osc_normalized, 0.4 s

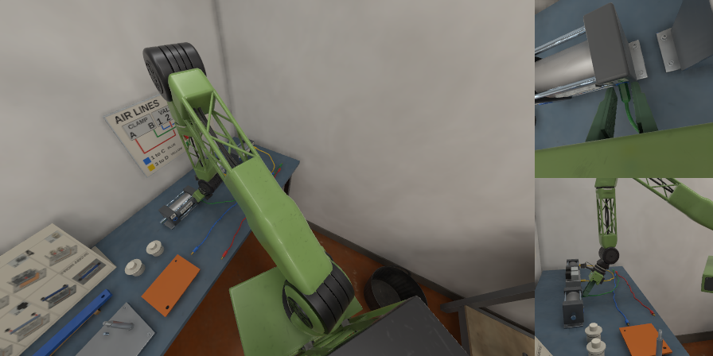R 728 279 57, 39 39 -84, 58 -81 -11, 24. Base. Head -23 47. Camera 14 164 877, 63 -27 -73, -39 -92 0

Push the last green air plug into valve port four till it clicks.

[-0.008, -0.329, 0.226, -0.005, -0.015, -0.249, 0.53, 0.000, 0.000, 0.000, 0.000, 0.000]
